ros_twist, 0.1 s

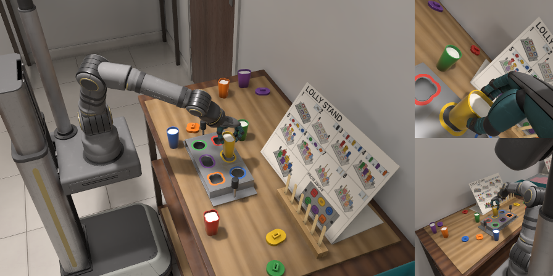R 455 -247 133, 0 0 -100, 100 0 0, 31, tips 12 17 104, 20 60 106, 5 60 105. Base. Camera 49 -1163 1046, 25 70 -67, 94 -34 0

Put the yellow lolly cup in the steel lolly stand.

twist: {linear: {x: -0.002, y: 0.001, z: -0.005}, angular: {x: 0.00, y: 0.00, z: 0.00}}
gripper: {position: 0.016}
thumb: {thumb_x: 0.000, thumb_y: 0.000, thumb_z: 0.000}
index: {index_x: 0.000, index_y: 0.000, index_z: 0.000}
middle: {middle_x: 0.000, middle_y: 0.000, middle_z: 0.000}
cmd_vel: {linear: {x: 0.000, y: 0.000}, angular: {z: 0.00}}
